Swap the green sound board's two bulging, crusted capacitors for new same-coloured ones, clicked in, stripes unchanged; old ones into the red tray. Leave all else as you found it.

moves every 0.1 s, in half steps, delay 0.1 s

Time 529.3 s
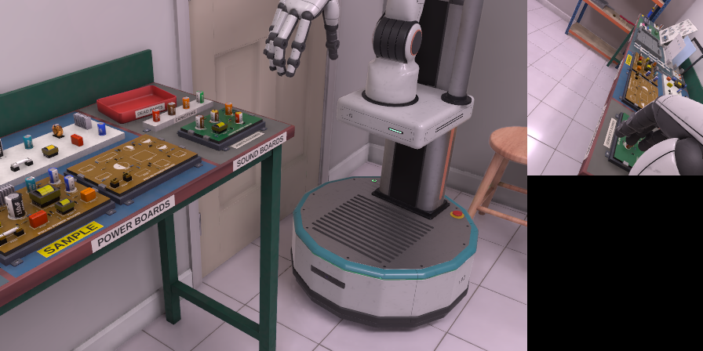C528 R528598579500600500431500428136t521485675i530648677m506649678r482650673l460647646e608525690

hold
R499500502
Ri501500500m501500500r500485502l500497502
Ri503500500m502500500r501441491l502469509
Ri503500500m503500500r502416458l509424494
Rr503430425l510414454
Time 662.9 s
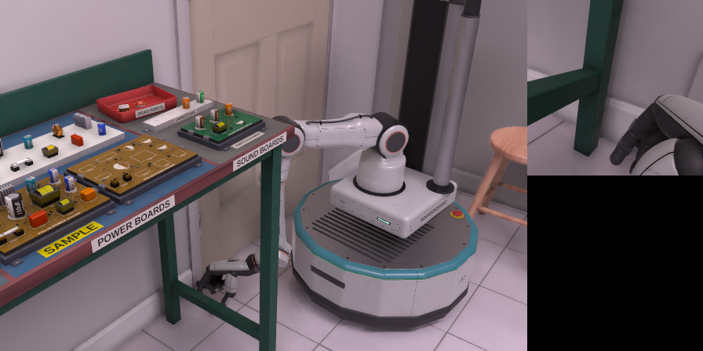C528 R458825633463589472410473534029t521531676i522601678m509562606r486557594l470555584e516675645

R497496496535444512500
R499498497534442513500
R502498496535442516500
R502498496534444518500
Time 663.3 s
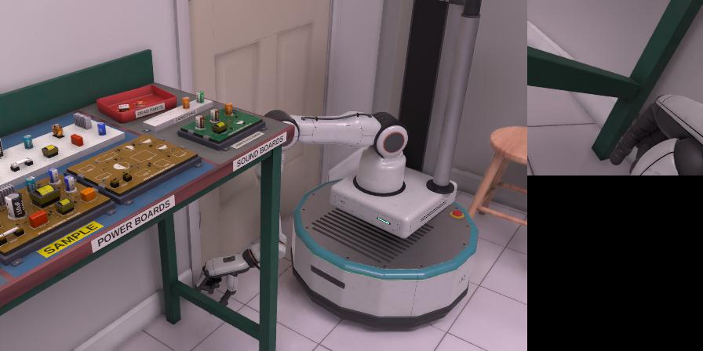C528 R457824633465592482407463492029t521531676i522601678m509562606r486557594l470555584e513675653

R504500497532444521500
R504500500531446523500
R504502500532446526500
R503500499531446528500
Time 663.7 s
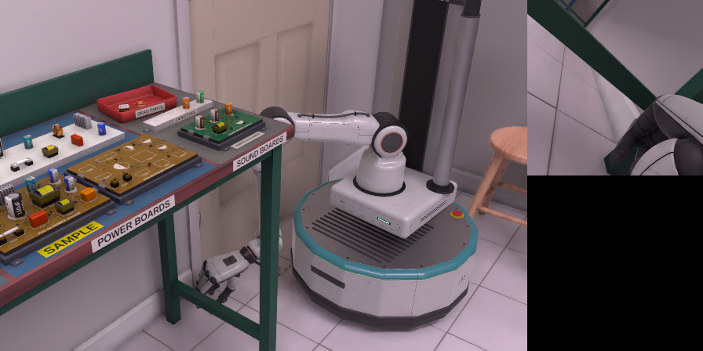C528 R458824633455589491431459441029t521531676i522601678m509562606r486557594l470555584e511677663

R504502500530446529500
R507504504529446531500
R508506506526448532500
R509508509525448534500
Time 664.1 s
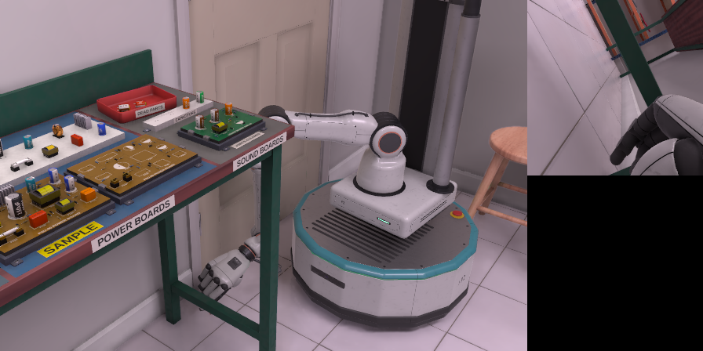C528 R458825633439579490470466411029t521531676i522601678m509562606r486557594l470555584e510680672

R510512515524448535500
R511518522523448537500
R510520528521448538500
R511520526519454533500
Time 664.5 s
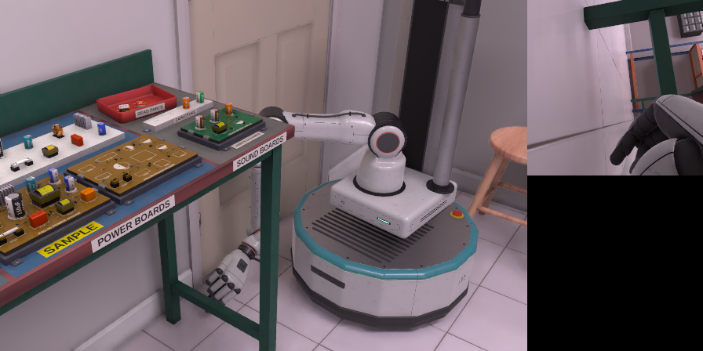C528 R460827636425563477515483403029t521531676i522601678m509562606r486557594l470555584e509687683

R509518525516462529500
R506512519511472522500
R503508511507482513500
R500502504
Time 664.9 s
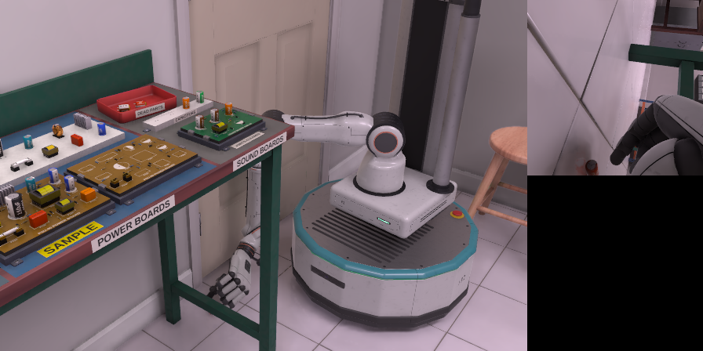C528 R461830639422551464540498409029t521531676i522601678m509562606r486557594l470555584e510691689

hold
hold
hold
R502500501502498501500
R503502504504496502500
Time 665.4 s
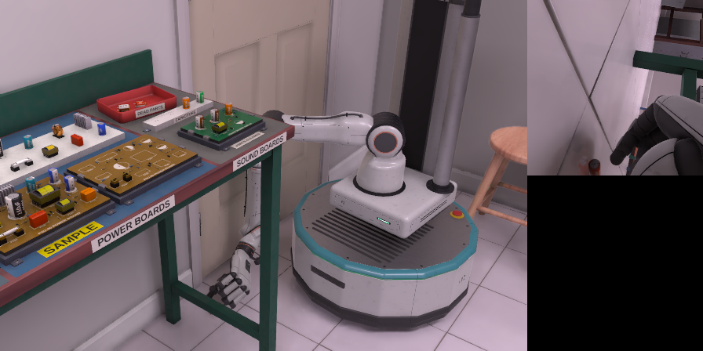C528 R461830640422550462543500410029t521531676i522601678m509562606r486557594l470555584e510691690

R502504505503496504500
R502504505503494504500
R504506505503494504500
R501508503
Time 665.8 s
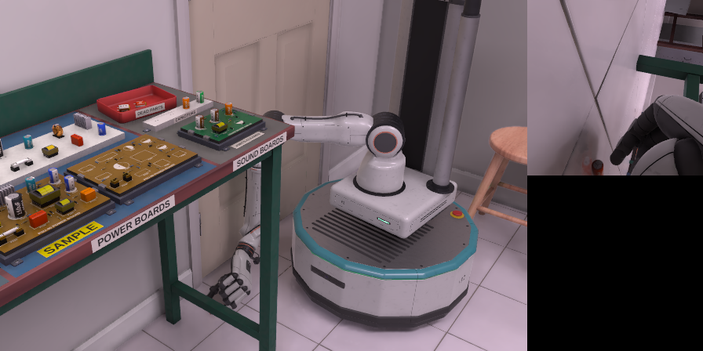C528 R462831641422549461547503412029t521531676i522601678m509562606r486557594l470555584e510692691

R502510501
R500508500
R500506500
R500504500
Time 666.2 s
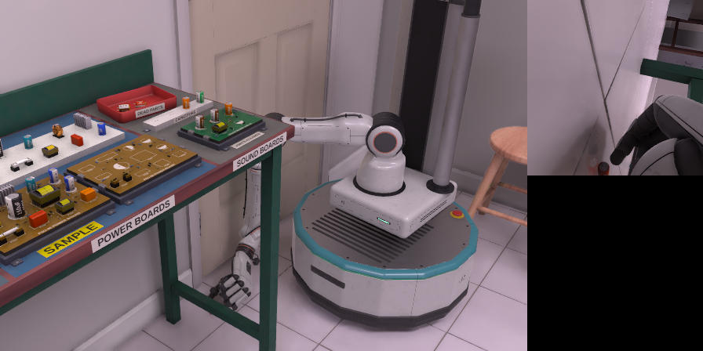C528 R462833641422549460548504412029t521531676i522601678m509562606r486557594l470555584e511694691

R500502500
hold
R500500500
hold
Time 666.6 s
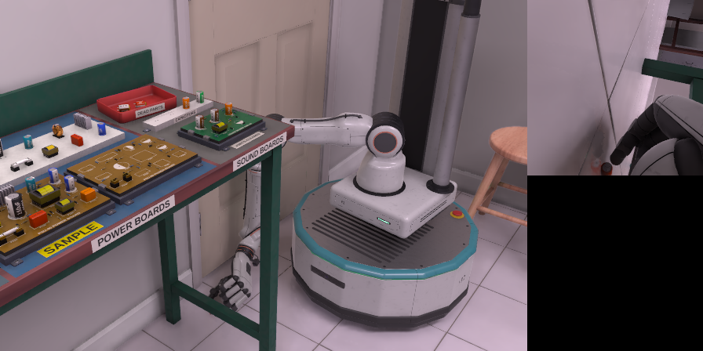C528 R462834641422549460548504412029t521531676i522601678m509562606r486557594l470555584e511695691

R500502500
hold
hold
R500500500
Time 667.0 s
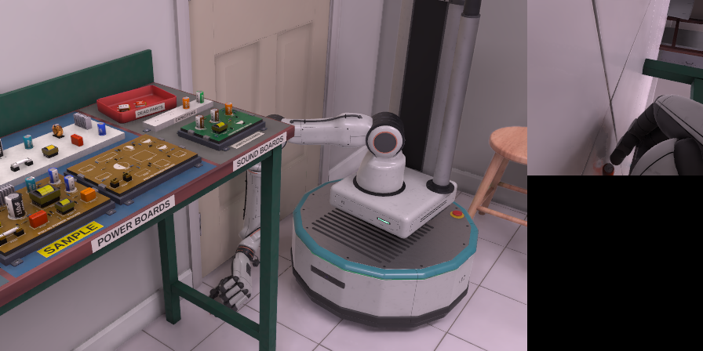C528 R462835641422549460548504412029t521531676i522601678m509562606r486557594l470555584e511696691

hold
R500500500
R500500500
hold
R500500500
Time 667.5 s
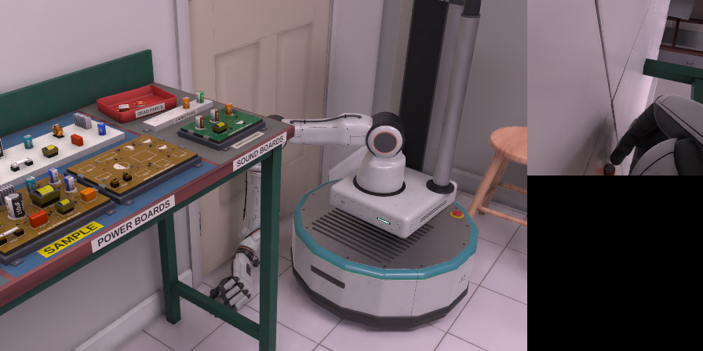C528 R462835641422549460548504412029t521531676i522601678m509562606r486557594l470555584e511696691

R498500499
hold
R500500500
hold
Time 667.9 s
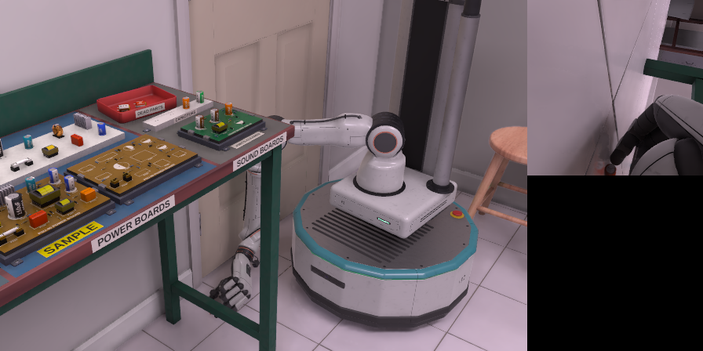C528 R462835641422549460548503412029t521531676i521601678m509562606r486557594l470555584e511696691

hold
R500498500
hold
Ri499501501
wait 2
Ri500499500
Rt500503500i500496499
Ri501493499m500500499r500500499
Rt501506499i501490498m500500496r500500496l500501497
Rt501505499m500499495l501501496
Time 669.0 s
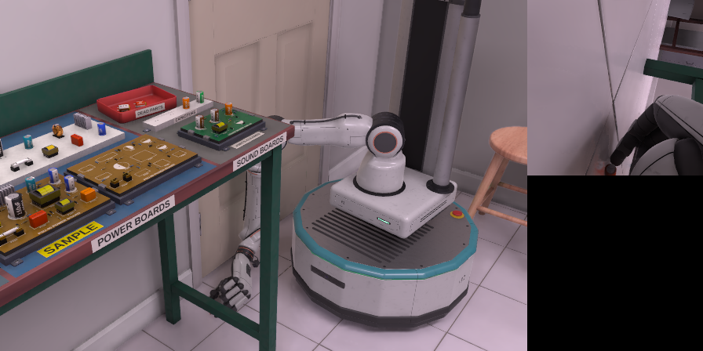C528 R462835641422549460548504412026t521533676i521599678m509561605r486557594l470555584e511696691

Rm500500495r500500496
Rt500503500i500497500m500500495r500500496l501501496
Rt499495501i499505501m500500499r500500499l501500500
Rt499496501i499504501m499501506r500500505l500499505
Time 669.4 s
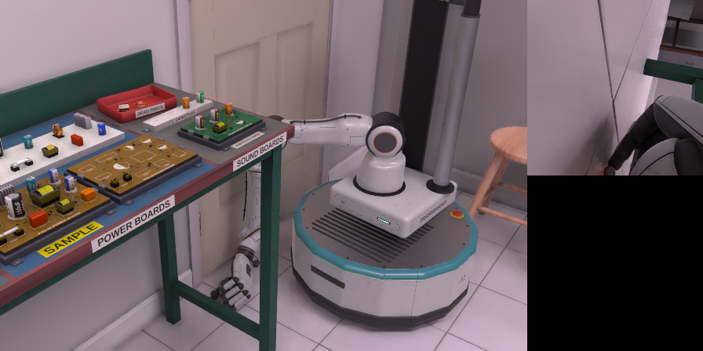C528 R462835641422549460548504412016t522539675i522591677m509561598r486557588l470557579e511696691

Rt500502500i500499500m499501505r500501504l500499504
Rt500503501i500499501m499501505r500501504l500499504
Rt500502500i500499500m500500502r500500501l500500501
Rt500505499i500496499m500500499r500500498l500500499
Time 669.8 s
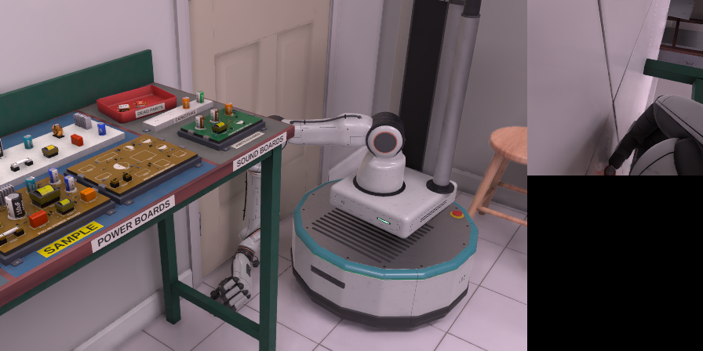C528 R462835641422549460548504412019t522538676i522594678m509562603r486557593l470556584e511696691

Rt500506499i500494499m500500495r500500496l501500496
Rt500506499i500493499r500500496l501501496
Rm500500495r500500496l501501496
Rt499498501i499502501m500500506r500500504l500500504
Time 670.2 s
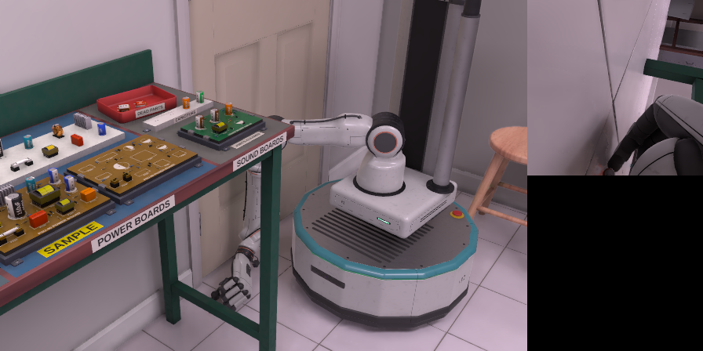C528 R462835641422549460548504412011t522543675i522589677m509562600r486557590l470556581e511696691

Rt500498501i500502501m500500506r500500504l500499504
Rt500497501i500503501m499501506r500500505l500499504
Rm499501502
Rt500503499i500497499m499500500r500500499
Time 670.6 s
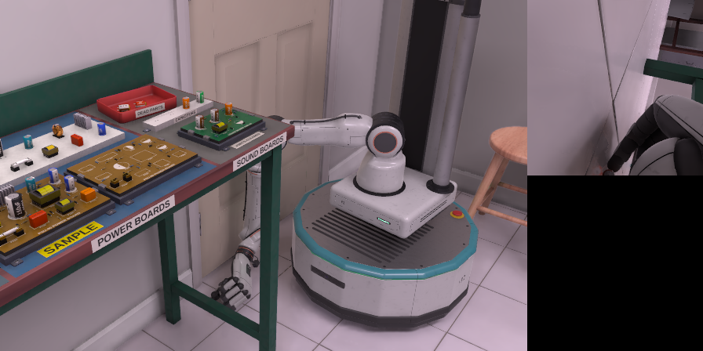C528 R462835641422549460548504412013t521542676i522590678m509562605r486557593l470555584e511696691

Rt500508498i501493498m500500495r500500496l501501496
hold
Rm500500495r500500496l501501496
Ri501498500m499500496r500500496l501501496
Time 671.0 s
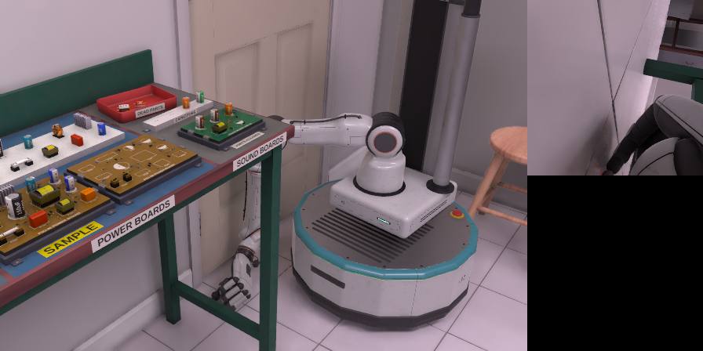C528 R462835641422549460548503412004t521548675i523585676m508562601r486557590l470556581e511696691

Rt500498501i500501501m500500496r499500496
Rm500500496r499501496l500501497
Rt500500501i499500500m500500496l500501498
Rt501502500i500498500m500501497r500502498l500501498
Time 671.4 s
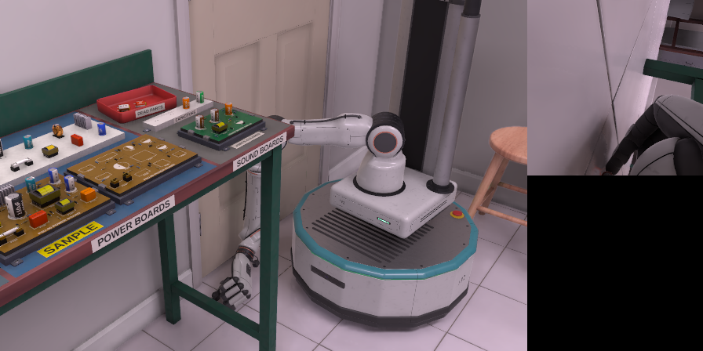C528 R462835641422549460548503412005t521547675i523584677m508562596r486557586l470557577e511696691

Rt501503499i500497499m501501497r500502498
Rt500502500r500502498l500500498
Ri500498500r499502498
Rt499500501i499501501r500501500l501500500
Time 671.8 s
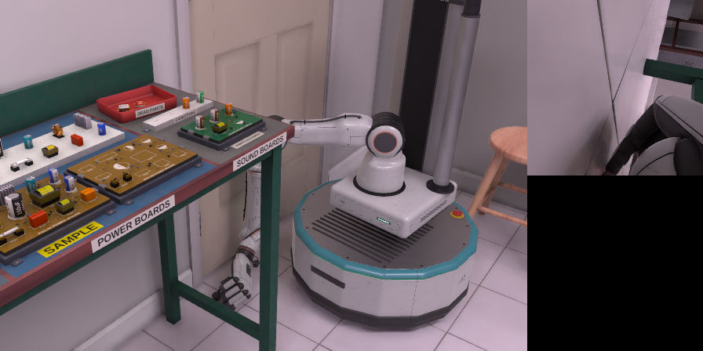C528 R462835641422549460548503412003t522549675i523583677m509563593r486559583l469558575e511696691

Rm500499502r500500502l501500502
Rt501501500i499500500m500499503r500499502l501499502
Rt500502500i500498500r500499502l500499502
Rm500500502
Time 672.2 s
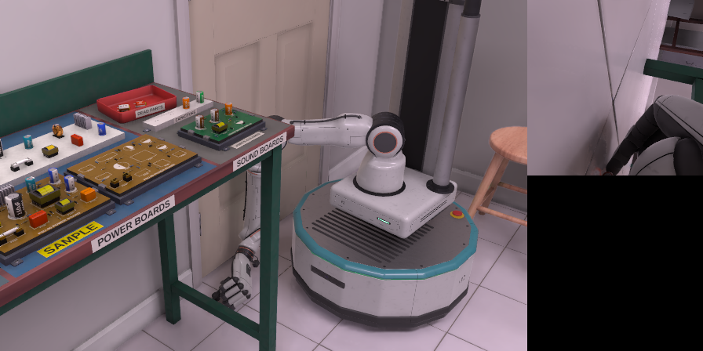C528 R462835641422549460548504412003t521548676i522584678m509562594r486559584l470557576e511696691

hold
Rt501503499i501497499l501500501
Rm499500501
Rr500500501
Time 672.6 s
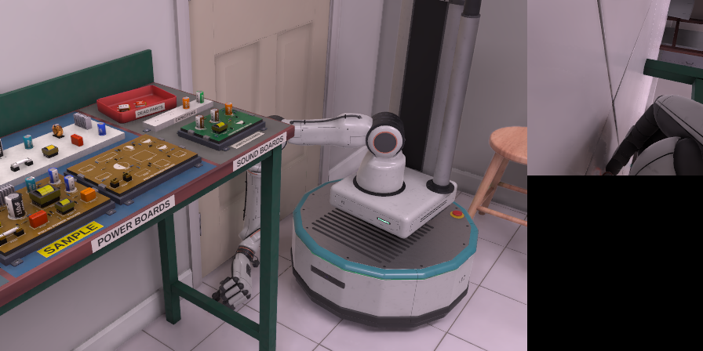C528 R462835641422549460548504412002t521549676i522583678m510562596r486559585l469557577e511696691

hold
Rt500502500
hold
Ri500496499
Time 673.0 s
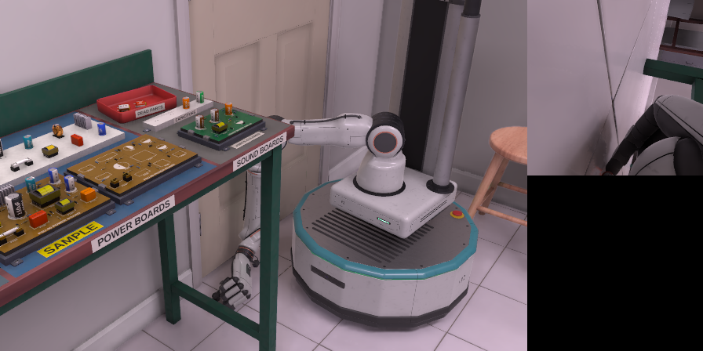C528 R462835641422549460548503412002t522549676i523584678m509562596r486559586l470557578e511696691

R500498500t500503499r500500499
Rm500500499l500500499
Rt500502499
hold
